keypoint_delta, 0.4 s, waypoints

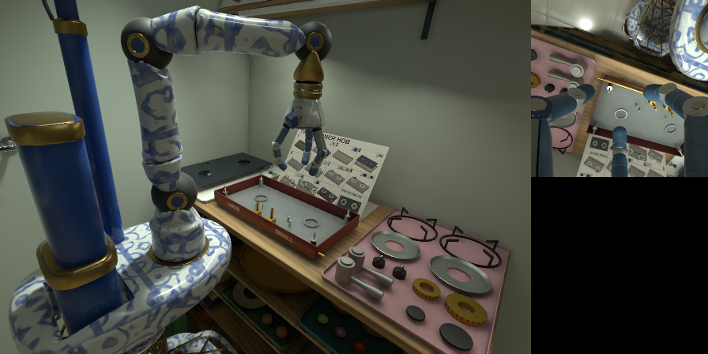R 90 208 585, 0 100 0, -59 0 81, 62, tips 0 -39 147, 33 20 147, -33 20 147. Base. Camera 527, 2 38 92, 100 -4 0

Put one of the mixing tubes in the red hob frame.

R541540506459500478540501517t500500501i500500500m500500500
